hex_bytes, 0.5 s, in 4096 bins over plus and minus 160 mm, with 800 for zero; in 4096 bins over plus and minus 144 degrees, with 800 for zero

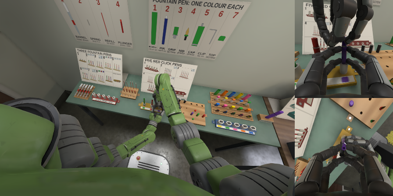R 85 738 408, 0 100 0, 34 0 -94, 6, tips 19 -10 146, 18 11 145, -18 7 144, -18 -4 144. L 99 784 407, 36 2 93, 93 0 -36, 9, tips 19 13 146, 18 -12 146, -18 -12 146, -18 13 146. Base. Camera 838, 0 86 52, 100 0 0

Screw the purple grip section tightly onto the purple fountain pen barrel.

8787358027FE7FFB60FFF800800800800800800800800800800800800800800800800800800FFF800800800800800800800800800800800800800800800
